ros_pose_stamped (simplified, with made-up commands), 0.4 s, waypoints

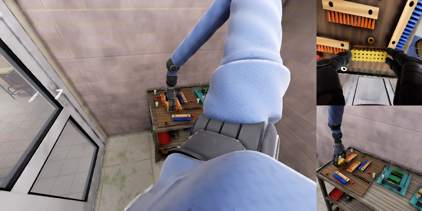R 497 -598 97, 1 0 -100, -85 53 0, 91, tips 0 -58 177, 15 55 178, -15 55 178. Base. Head -46 44. Camera 111 -67 735, 49 -51 -70, -72 -69 0
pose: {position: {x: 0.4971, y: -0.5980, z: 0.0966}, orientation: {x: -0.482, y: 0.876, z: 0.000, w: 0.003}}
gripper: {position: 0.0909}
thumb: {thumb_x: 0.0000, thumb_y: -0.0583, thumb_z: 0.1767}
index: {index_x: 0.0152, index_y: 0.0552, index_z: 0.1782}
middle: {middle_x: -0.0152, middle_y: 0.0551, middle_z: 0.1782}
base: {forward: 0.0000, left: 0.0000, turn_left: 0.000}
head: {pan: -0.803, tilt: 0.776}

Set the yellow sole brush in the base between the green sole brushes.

pose: {position: {x: 0.4530, y: -0.7363, z: 0.1374}, orientation: {x: -0.270, y: 0.963, z: 0.001, w: 0.001}}
gripper: {position: 0.0762}
thumb: {thumb_x: 0.0000, thumb_y: -0.0463, thumb_z: 0.1768}
index: {index_x: 0.0152, index_y: 0.0444, index_z: 0.1780}
middle: {middle_x: -0.0152, middle_y: 0.0453, middle_z: 0.1780}
